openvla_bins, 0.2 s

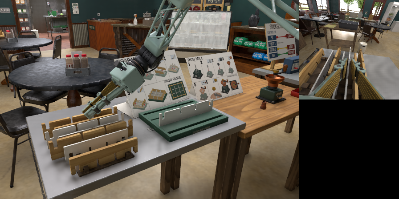R -234 46 891, -70 69 -19, -53 -33 78, 16. Base. Camera 510, 1 -92 -38

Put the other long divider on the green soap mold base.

128 128 128 128 128 128 23 128 128 128
